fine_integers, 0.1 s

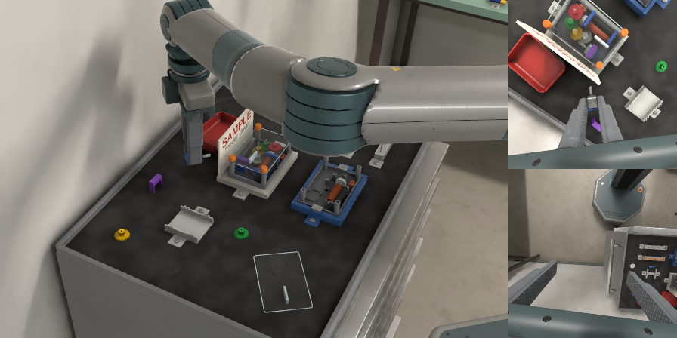R 471 -224 416, 0 0 -100, 0 100 0, 128. L 695 394 67, 0 0 -100, -77 63 0, 19. Base. Camera 121 1153 858, 38 -65 -66, -85 -53 3
47148,-22406,41623,2,-31391,3,12800,69475,39383,6699,-13440,28355,15,1928,0,0,0

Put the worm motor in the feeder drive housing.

47124,-22424,41634,1,-31408,-4,12800,65730,38018,12486,-15391,27359,22,1360,-8,2,4
